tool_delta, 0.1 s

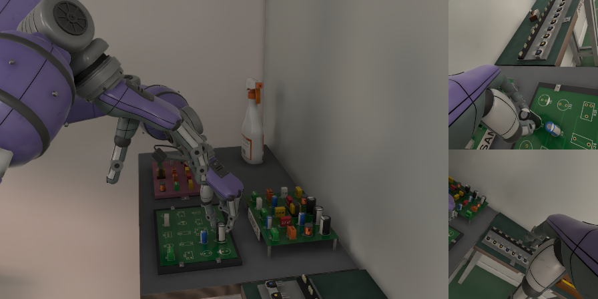R -96 261 576, 0 100 0, 99 0 15, 96, tips 15 -12 123, 21 106 124, 4 106 125, -13 107 122. L -9 498 832, 0 100 0, -85 0 53, 6, tips 17 -32 123, 18 -62 125, 7 -45 63, -10 -43 55. Base. Camera 546, 0 37 93, 100 1 0

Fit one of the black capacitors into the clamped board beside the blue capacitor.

R500501500 L500502511499500500494t505471488i503528487m500500500r500500500 B500500500
